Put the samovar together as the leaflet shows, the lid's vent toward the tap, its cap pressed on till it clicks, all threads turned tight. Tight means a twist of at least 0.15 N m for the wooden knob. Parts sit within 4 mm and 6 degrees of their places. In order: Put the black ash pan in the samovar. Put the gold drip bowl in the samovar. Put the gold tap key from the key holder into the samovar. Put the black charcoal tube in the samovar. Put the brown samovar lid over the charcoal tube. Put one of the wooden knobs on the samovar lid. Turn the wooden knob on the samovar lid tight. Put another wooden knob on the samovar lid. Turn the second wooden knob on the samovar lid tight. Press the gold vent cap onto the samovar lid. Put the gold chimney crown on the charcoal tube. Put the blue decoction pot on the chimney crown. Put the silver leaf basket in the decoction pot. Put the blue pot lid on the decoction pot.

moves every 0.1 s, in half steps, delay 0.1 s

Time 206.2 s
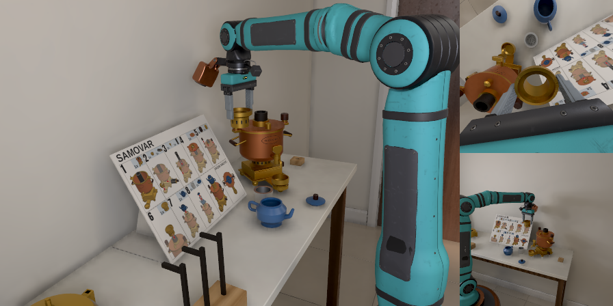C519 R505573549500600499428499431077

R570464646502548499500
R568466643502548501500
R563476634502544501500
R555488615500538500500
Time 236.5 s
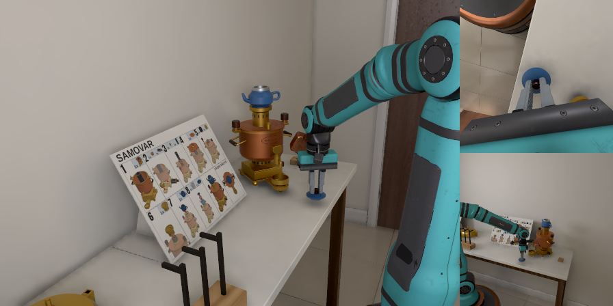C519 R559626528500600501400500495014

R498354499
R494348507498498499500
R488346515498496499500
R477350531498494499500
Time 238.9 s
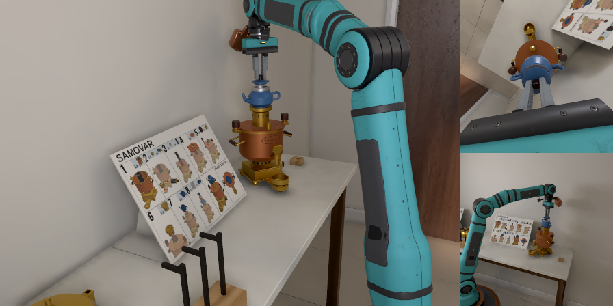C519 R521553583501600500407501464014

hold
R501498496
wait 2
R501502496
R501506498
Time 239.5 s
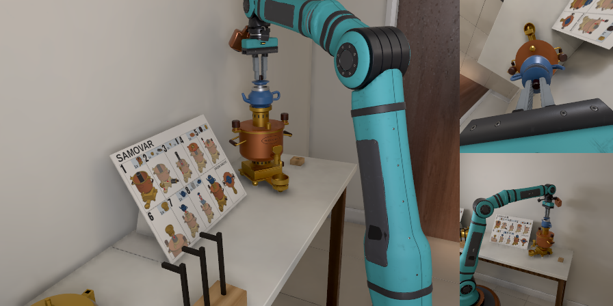C519 R521553583501600500407501464014

R501512498
R501512498499500502500
R501514496
R501512496
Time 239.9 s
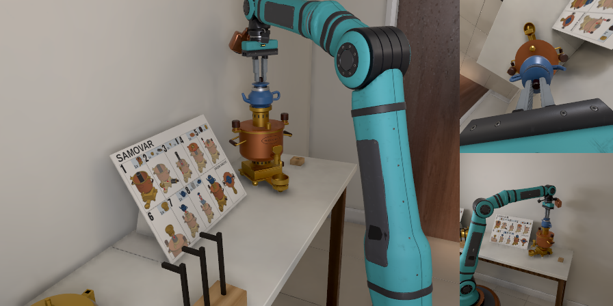C519 R521556583500600500407500464014

R499508496
hold
hold
hold
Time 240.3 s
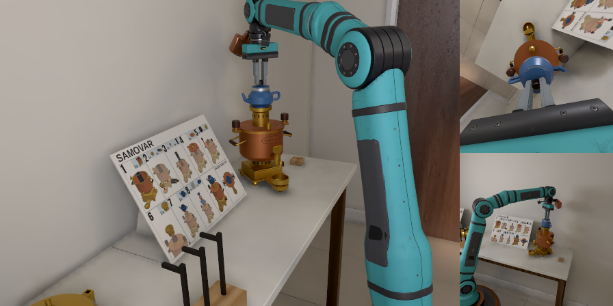C519 R521557583500600499407500464014

R501498496500500500514
hold
hold
R501496498
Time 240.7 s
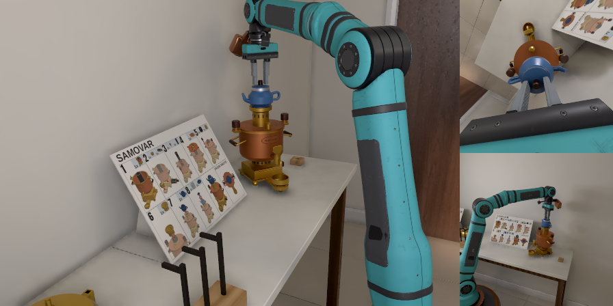C519 R521557583500600499407500464028

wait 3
R501478496
R504458495500500500511
R521436485
R547426472502500501528
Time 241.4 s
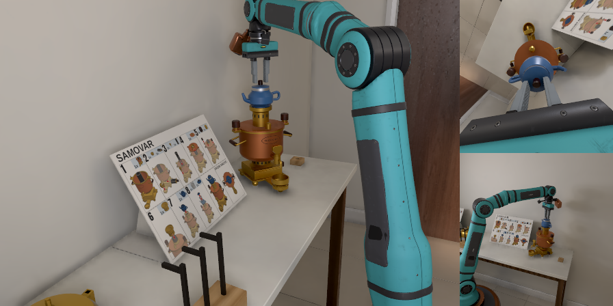C519 R521554583500600499407500464040

R584430453
R611438437502500501525
R630448428
R633454425499500498519
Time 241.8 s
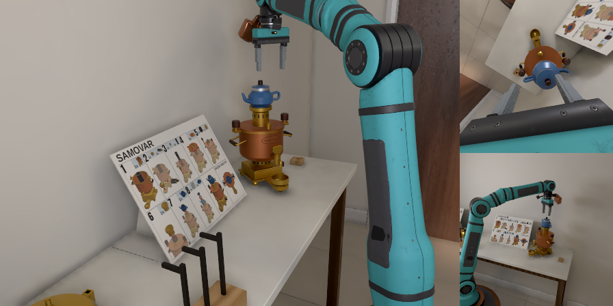C519 R534543576499600500407499464086

R625458429
R611462435499500498507
R587470449
R562478463
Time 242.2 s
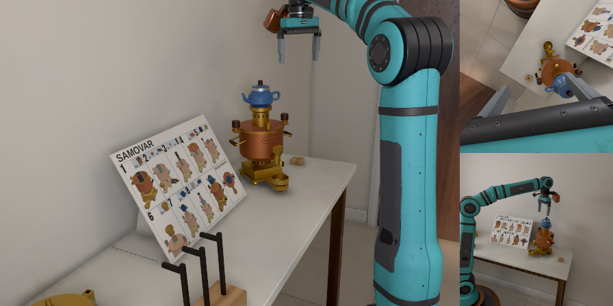C519 R556536564500600499407500464110

R535488479
hold
hold
hold
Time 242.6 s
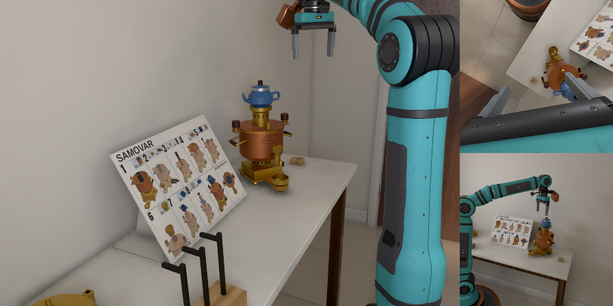C519 R560535562500600499407500464110

hold
hold
hold
hold
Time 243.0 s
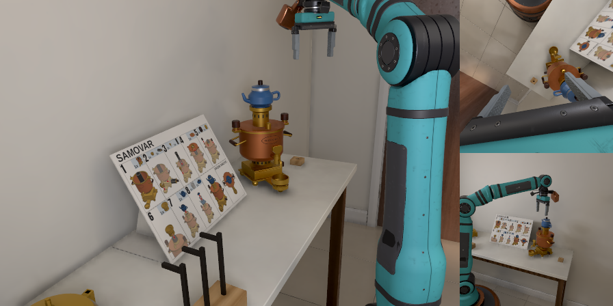C519 R560535562500600499407500464110

hold
hold
hold
hold
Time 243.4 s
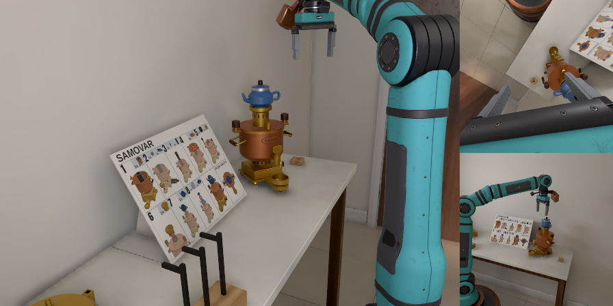C519 R560535562500600499407500464110

done
